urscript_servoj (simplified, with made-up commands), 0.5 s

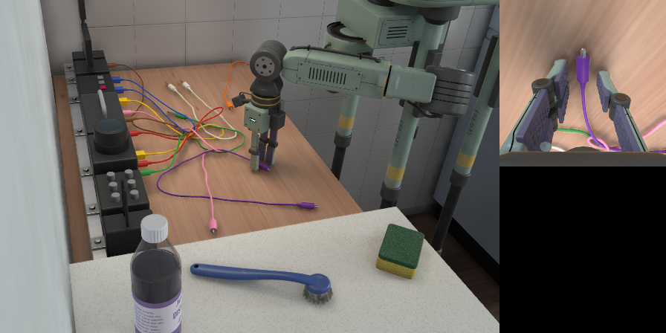R joints -99 106 75 133 -112 -90 -159, 513 160 25, -1 0 -100, 84 55 -1, 32. Torso joints 576. Base. Camera 930 1130 714, -31 -77 -56, -94 33 7
servoj([-1.7357, 1.8442, 1.3113, 2.3269, -1.9506, -1.5681, -2.7740])
rq_move(188)
set_torso([0.576])
set_base([0.000, 0.000, 0.0000])

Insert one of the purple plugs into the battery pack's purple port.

servoj([-1.7348, 1.8387, 1.3221, 2.3320, -1.9378, -1.5614, -2.7762])
rq_move(255)
set_base([0.000, 0.000, 0.0001])
